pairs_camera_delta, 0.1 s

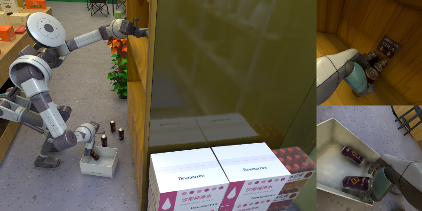R -625 412 1992, -21 62 76, -26 71 -65, 67, tips 21 15 153, 30 102 155, 6 102 154. L 11 -448 1534, 74 67 -1, -44 49 -75, 57, tips 22 -19 153, 30 -95 155, 6 -96 154. Base. Camera 1657, 7 -82 -56

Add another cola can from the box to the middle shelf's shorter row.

R: position x=-2 y=+14 z=+14 rotation rx=-0.1 ry=+0.3 rz=-0.4 grip=-1 thumb thumb_x=+0 thumb_y=+0 thumb_z=+0 index index_x=+0 index_y=+0 index_z=+0 middle middle_x=+0 middle_y=+1 middle_z=+0 | L: position x=+0 y=+0 z=+0 grip=+9 thumb thumb_x=+0 thumb_y=+4 thumb_z=+0 index index_x=+0 index_y=-6 index_z=+0 middle middle_x=+0 middle_y=-5 middle_z=+0 | base forward=+0 left=+0 turn_left=+0.0
